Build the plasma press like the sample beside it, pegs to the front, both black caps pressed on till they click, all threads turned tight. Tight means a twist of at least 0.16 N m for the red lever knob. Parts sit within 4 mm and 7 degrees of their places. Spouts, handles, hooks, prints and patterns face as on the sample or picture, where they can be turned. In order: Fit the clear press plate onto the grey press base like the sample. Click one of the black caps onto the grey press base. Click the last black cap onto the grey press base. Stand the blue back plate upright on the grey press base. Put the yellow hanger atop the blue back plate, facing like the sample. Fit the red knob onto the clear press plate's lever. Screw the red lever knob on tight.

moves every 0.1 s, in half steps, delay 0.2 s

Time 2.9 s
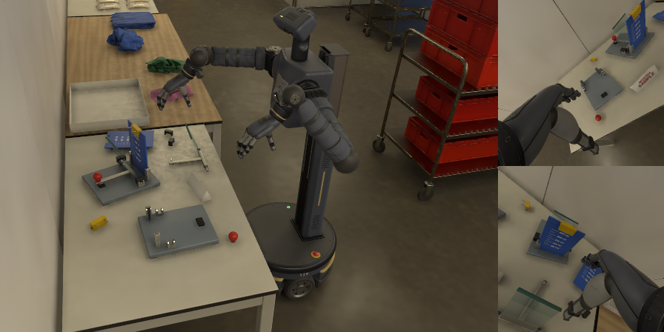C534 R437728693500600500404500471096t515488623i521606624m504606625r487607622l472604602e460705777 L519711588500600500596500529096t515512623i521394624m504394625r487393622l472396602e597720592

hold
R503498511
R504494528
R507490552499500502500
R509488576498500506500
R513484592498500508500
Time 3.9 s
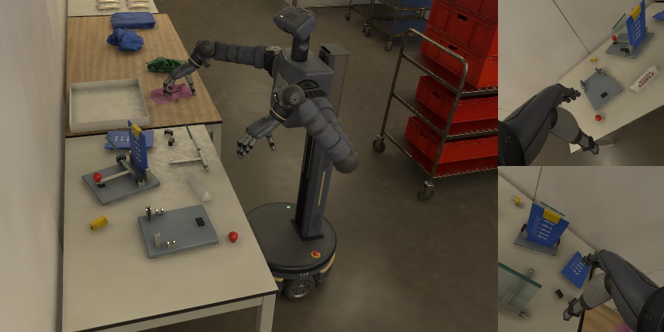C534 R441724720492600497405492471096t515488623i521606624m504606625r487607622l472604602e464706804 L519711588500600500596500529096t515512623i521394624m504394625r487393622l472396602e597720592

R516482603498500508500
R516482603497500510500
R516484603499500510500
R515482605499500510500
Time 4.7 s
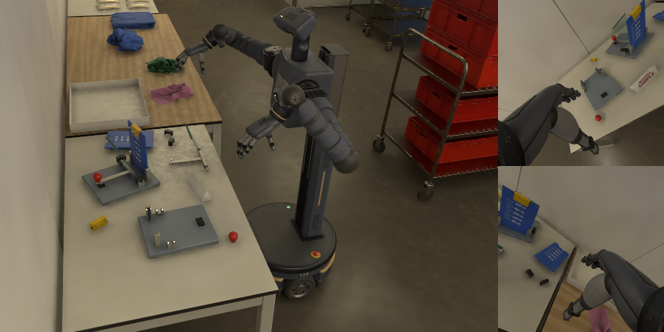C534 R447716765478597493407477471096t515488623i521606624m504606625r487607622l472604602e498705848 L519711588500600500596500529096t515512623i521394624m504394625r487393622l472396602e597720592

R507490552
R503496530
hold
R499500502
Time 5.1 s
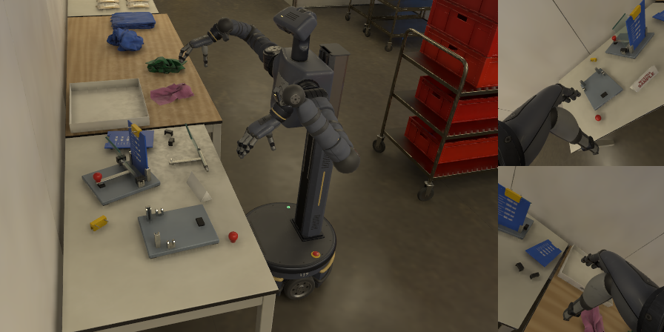C534 R449714777475597492408474472096t515488623i521606624m504606625r487607622l472604602e515703856 L519711588500600500596500529096t515512623i521394624m504394625r487393622l472396602e597720592

hold
hold
hold
B505500500
B518500500
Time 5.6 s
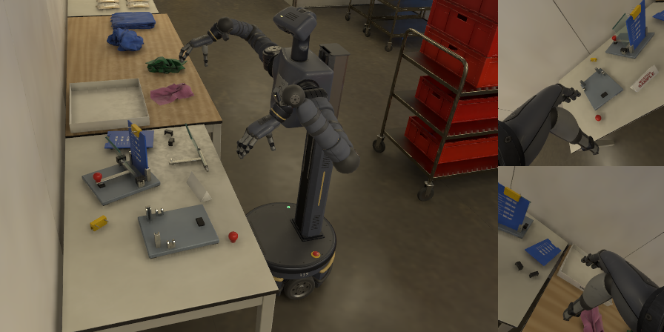C534 R449714777476597492408474472096t515488623i521606624m504606625r487607622l472604602e515703856 L519711588500600500596500529096t515512623i521394624m504394625r487393622l472396602e597720592

B534500500
B544500500
B545500500
B537500500
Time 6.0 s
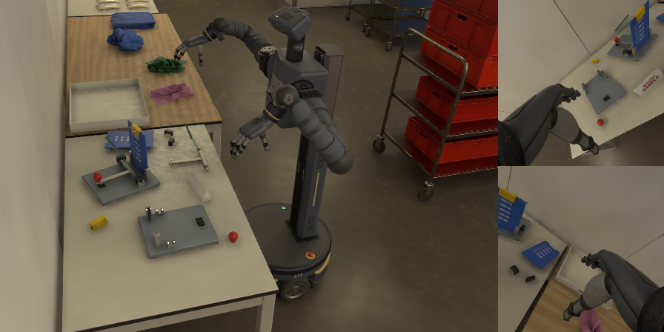C534 R437714774475597492408474472096t515488623i521606624m504606625r487607622l472604602e503703853 L507711584499600500596501529096t515512623i521394624m504394625r487393622l472396602e585720589

R508496502 B522500500
hold
hold
hold
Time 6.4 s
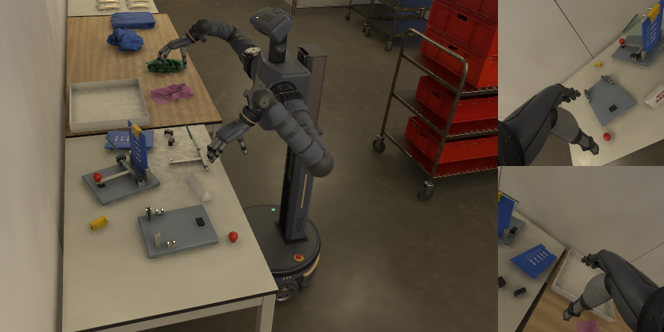C534 R425714770476597493407475472096t515488623i521606624m504606625r487607622l472604602e492703849 L495711581500600500596500529096t515512623i521394624m504394625r487393622l472396602e574720585

hold
hold
hold
hold
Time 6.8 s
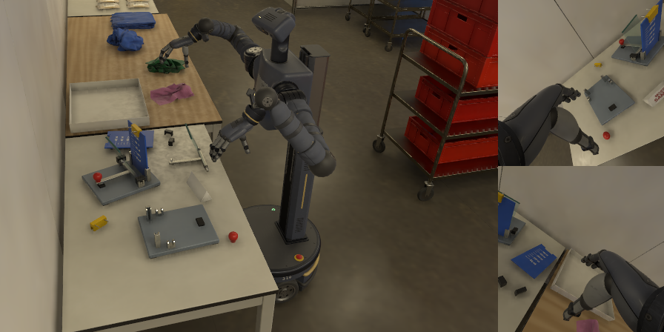C534 R426714770476597493408475472096t515488623i521606624m504606625r487607622l472604602e493703850 L496711581500600500596500529096t515512623i521394624m504394625r487393622l472396602e575720586

hold
hold
hold
hold
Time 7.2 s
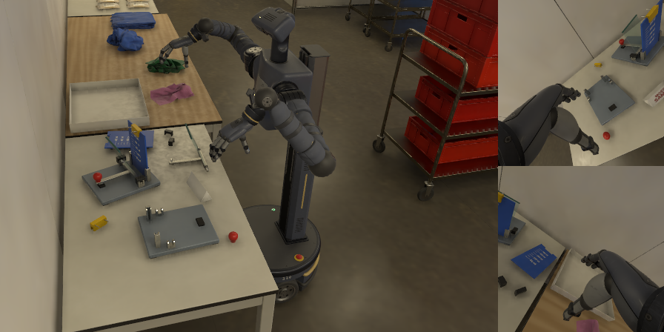C534 R427714771476597492408474472096t515488623i521606624m504606625r487607622l472604602e493703850 L497711581500600500596500529096t515512623i521394624m504394625r487393622l472396602e575720586

Li501500500r500508501l500501501
Li502500500m501500500r500538496l502520507
Lm502500500r502562471l505552498
Li502500500r503551451l507561471
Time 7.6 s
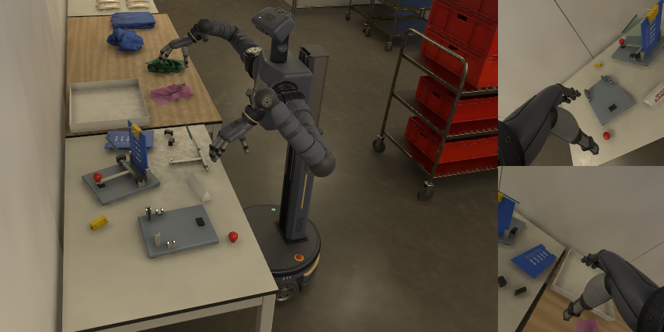C534 R427714771476597492408474472096t515488623i521606624m504606625r487607622l472604602e493703850 L497711581500600500596500529096t515512623i522395624m504394625r487409622l472402605e575720586

Lr503523453l505538452
Ll502511465
Ll500499484
Lr500500498
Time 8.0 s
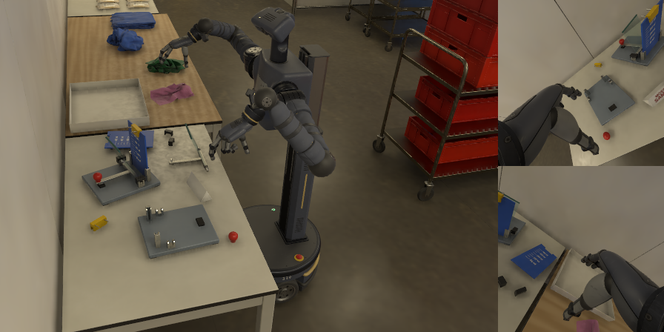C534 R427714771476597492408474472096t515488623i521606624m504606625r487607622l472604602e493703850 L497711581500600500596500529096t515512623i524395624m506394625r490460569l479462565e575720586

Lr500500499
L497502501502500501500l500500499
L497506503504500501500
L494510505506500500500
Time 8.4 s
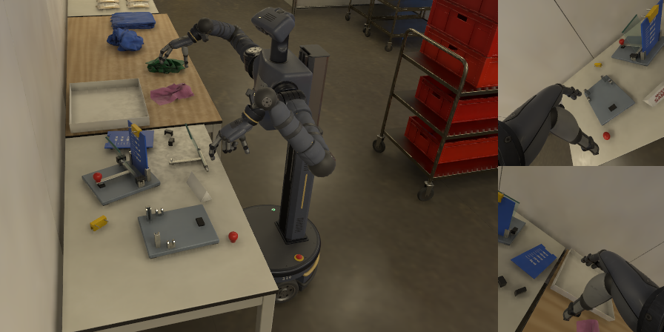C534 R427714771476597492408474472096t515488623i521606624m504606625r487607622l472604602e493703850 L496711581500600501596500529096t515512623i524395624m506394625r490460567l479461560e575720586

L490514505508500500500e494512500
L487516508512500502500e487518500
L484520512514500502500e485524502
L478524516516500503500e487522502
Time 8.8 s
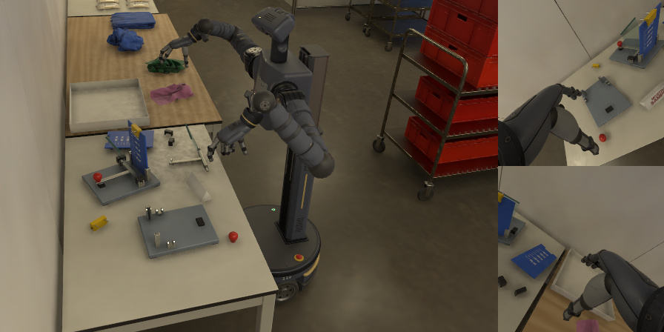C534 R427714771476597492408475472096t515488623i521606624m504606625r487607622l472604602e493704850 L494714583499600507596499529096t515512623i524395624m506394625r490460566l478461560e573723586

L473526521518502502500e483522501
L469526524520502502500e479526502
L466526529522502503500e470530503
L459528537525504501500e470530503
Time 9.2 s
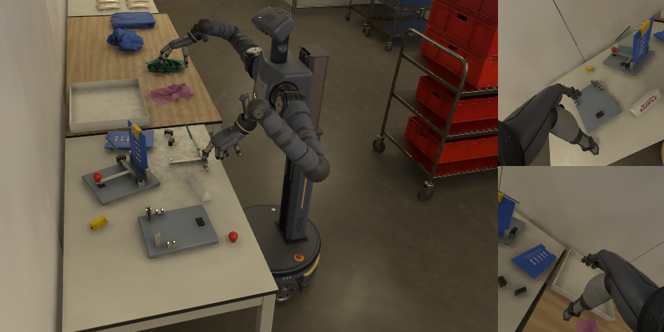C534 R427714771476597493408474472096t515488623i521606624m504606625r487607622l472604602e493704850 L489719588498598521596496528096t515512623i524395624m506394625r490460566l478461560e569728586

L455526544527506502500e463528503
L450524551527508500500e457528503
L446522558525510500500e448526505
L443518568525512500500e446524506
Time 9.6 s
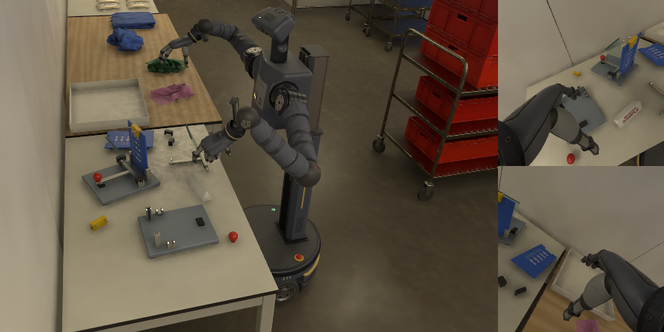C534 R427714771476597493408474472096t515488623i521606624m504606625r487607622l472604602e493704850 L479725598499592539597492522096t515512623i524395624m506394625r490460566l478461560e561734587

L441512576526512498500e439520506
L440508584525514495500e432514508
L441504593523516495500e428508509
L443498600519516493500e426500510
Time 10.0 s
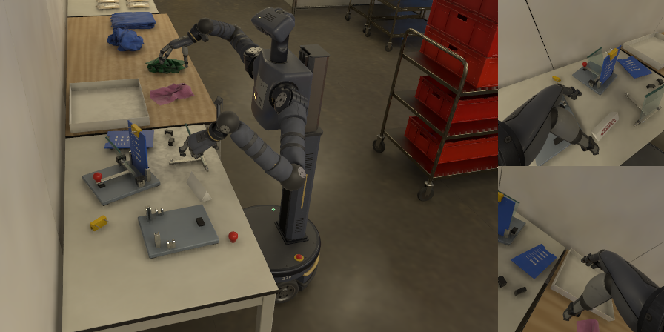C534 R427714770476597493408474472096t515488623i521606624m504606625r487607622l472604602e493703850 L466728615506583556598486510096t515512623i524395624m506394625r490460566l478461560e548738588

L448494605518518491500e423492511
L453492609514518490500e422484513
L458492613510518488500e422476515
L466490613506518487500e424468516
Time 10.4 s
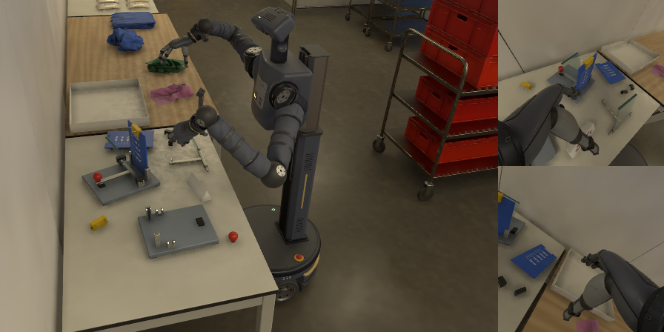C534 R427714771476597493408474472096t515488623i521606624m504606625r487607622l472604602e493703850 L455726638520574564598479494096t515512623i524395624m506394625r490460566l478461560e530736591

L475490612502518486500e425460518
L481494607496516486500e429452520
L486496603492514485500e432446523
L493500596488512486500e435440526
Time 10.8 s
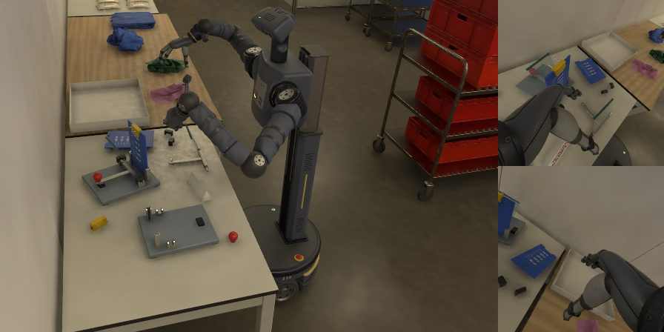C534 R427714771476597493408475472096t515488623i521606624m504606625r487607622l472604602e493704850 L450724663537571561593468481096t515512623i524395624m506394625r490460566l478461560e513727595

L497506589486510485500e443436526
L501512578481506486500e449430528
L502514566479502487500e458428527
L504518554478500489500e463430530
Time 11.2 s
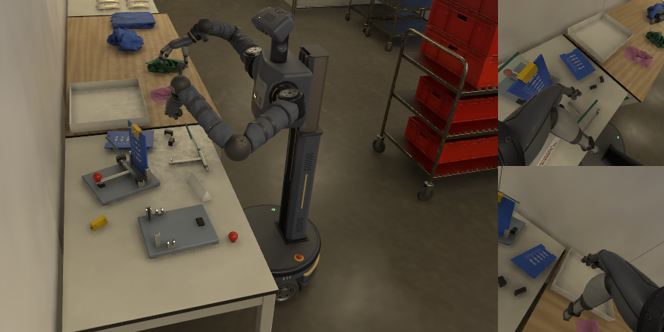C534 R427714771476597493408474472096t515488623i521606624m504606625r487607622l472604602e493703850 L450726682549572549587455478096t515512623i524395624m506394625r490460566l478461560e500713601

Re500498500 L503520543476498490500e469430532
L502522532475496492500e476430530
L500522521475494494500e482432530
L496520511475492494500e486432531
